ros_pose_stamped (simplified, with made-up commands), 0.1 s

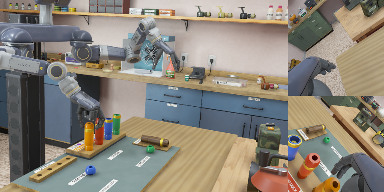R 495 -232 134, 0 5 -100, 90 42 2, 41, tips 15 17 124, 24 74 125, 6 73 125, -10 41 60, -21 39 54. L 560 275 315, -1 0 -100, -99 -17 1, 96, tips 15 12 123, 21 -106 124, 4 -106 125, -13 -107 122, -28 -104 102. Base. Camera 1200 -1142 511, -46 86 -22, 88 48 6
right_pose: {position: {x: 0.4951, y: -0.2320, z: 0.1341}, orientation: {x: -0.536, y: -0.844, z: -0.022, w: 0.013}}
right_gripper: {position: 0.0414}
right_thumb: {thumb_x: 0.0146, thumb_y: 0.0171, thumb_z: 0.1244}
right_index: {index_x: 0.0241, index_y: 0.0737, index_z: 0.1254}
right_middle: {middle_x: 0.0062, middle_y: 0.0732, middle_z: 0.1248}
right_ring: {ring_x: -0.0097, ring_y: 0.0412, ring_z: 0.0600}
right_little: {little_x: -0.0212, little_y: 0.0391, little_z: 0.0544}
left_pose: {position: {x: 0.5596, y: 0.2747, z: 0.3146}, orientation: {x: 0.765, y: -0.644, z: -0.002, w: 0.003}}
left_gripper: {position: 0.0960}
left_thumb: {thumb_x: 0.0151, thumb_y: 0.0120, thumb_z: 0.1231}
left_index: {index_x: 0.0211, index_y: -0.1057, index_z: 0.1242}
left_middle: {middle_x: 0.0040, middle_y: -0.1062, middle_z: 0.1253}
left_ring: {ring_x: -0.0125, ring_y: -0.1069, ring_z: 0.1215}
left_little: {little_x: -0.0281, little_y: -0.1044, little_z: 0.1022}
base: {forward: 0.0000, left: 0.0000, turn_left: 0.000}

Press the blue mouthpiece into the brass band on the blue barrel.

right_pose: {position: {x: 0.4952, y: -0.2317, z: 0.1344}, orientation: {x: -0.536, y: -0.844, z: -0.022, w: 0.013}}
right_gripper: {position: 0.0436}
right_thumb: {thumb_x: 0.0146, thumb_y: 0.0161, thumb_z: 0.1244}
right_index: {index_x: 0.0241, index_y: 0.0777, index_z: 0.1254}
right_middle: {middle_x: 0.0062, middle_y: 0.0772, middle_z: 0.1248}
right_ring: {ring_x: -0.0098, ring_y: 0.0411, ring_z: 0.0640}
right_little: {little_x: -0.0212, little_y: 0.0381, little_z: 0.0574}
left_pose: {position: {x: 0.5597, y: 0.2748, z: 0.3143}, orientation: {x: 0.765, y: -0.644, z: -0.002, w: 0.003}}
base: {forward: -0.0001, left: 0.0000, turn_left: 0.000}
